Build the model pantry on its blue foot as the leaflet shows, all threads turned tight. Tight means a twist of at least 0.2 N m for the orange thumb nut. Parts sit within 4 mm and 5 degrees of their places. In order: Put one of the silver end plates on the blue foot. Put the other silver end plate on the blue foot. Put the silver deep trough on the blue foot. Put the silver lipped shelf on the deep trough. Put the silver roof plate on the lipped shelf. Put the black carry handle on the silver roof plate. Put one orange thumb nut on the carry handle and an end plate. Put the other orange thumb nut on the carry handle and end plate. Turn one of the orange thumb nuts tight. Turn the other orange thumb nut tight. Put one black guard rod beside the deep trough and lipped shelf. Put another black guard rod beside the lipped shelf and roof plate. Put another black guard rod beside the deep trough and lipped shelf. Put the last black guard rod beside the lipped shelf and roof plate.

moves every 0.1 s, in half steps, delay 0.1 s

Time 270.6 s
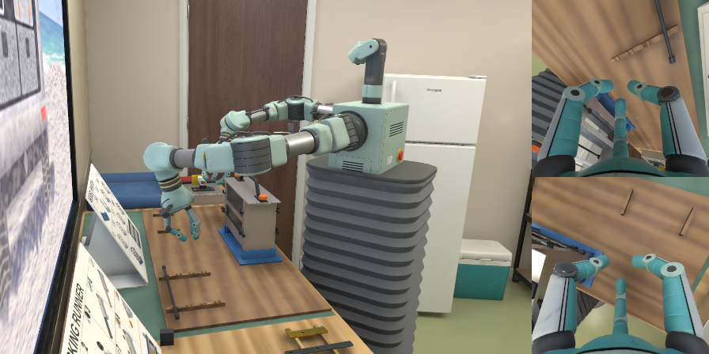C513 R455605677474587457480539590038t500473646i523514646m476514646e535538727 L450617558528596509409529471025t500520647i518490647m482490647e495550522

L478538374480500556500
L480544381482500554500
L484542399484500547500
L487534419489500540500
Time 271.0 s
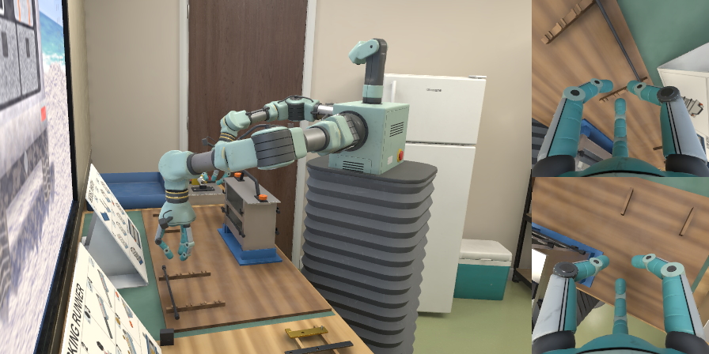C513 R455605677474587457480539590038t500473646i523514646m476514646e535538727 L446624538498600499405498469025t500520647i518490647m482490647e507543512

L494520448494500526500
hold
hold
L502498500499500502500
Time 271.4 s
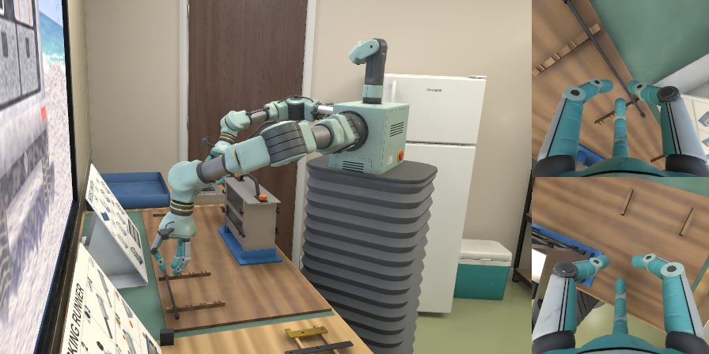C513 R455605677474587457480538590038t500473646i523514646m476514646e535538727 L444628529484599495406483470025t500520647i518490647m482490647e513539509

hold
hold
hold
L504518501
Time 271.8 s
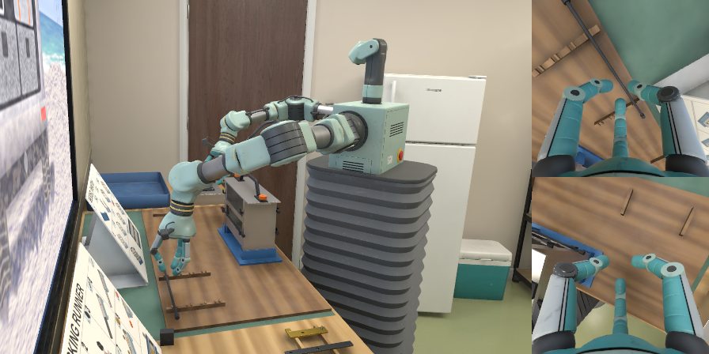C513 R455605677474587457480539590038t500473646i523514646m476514646e535538727 L443628529483598495406483470025t500520647i518490647m482490647e513539509

L504540501
L504558501
L502564501
L502558501
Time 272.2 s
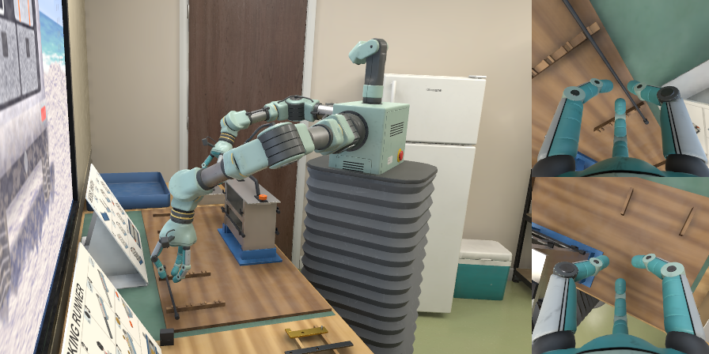C513 R455605677474587457480538590038t500473646i523514646m476514646e535538727 L444634529484598495406483470025t500520647i518490647m482490647e512541510

L502550501
L504532501
hold
hold
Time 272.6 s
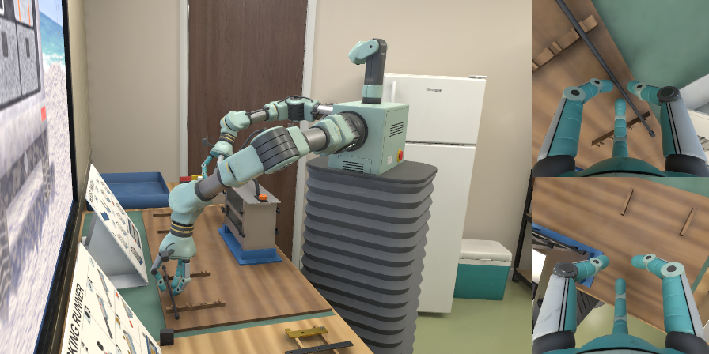C513 R455605677474587457480539590038t500473646i523514646m476514646e535538727 L444643529484599495406483470025t500520647i518490647m482490647e508544512

hold
hold
Lt500495500i495502500m504503500
hold
Lt500495500i495502500m504503500
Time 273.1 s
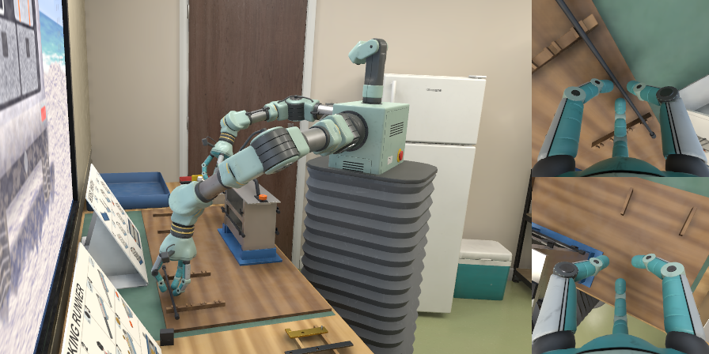C513 R455605677474587457480538590038t500473646i523514646m476514646e535538727 L444643529483598495406483470022t500518647i517490647m484491647e508544512

Lt500495500i495503500m505502500
Lt500495500i495503500m505502500
Lt500495500i495503500m505502500
Lt500500499i495503500m505503500
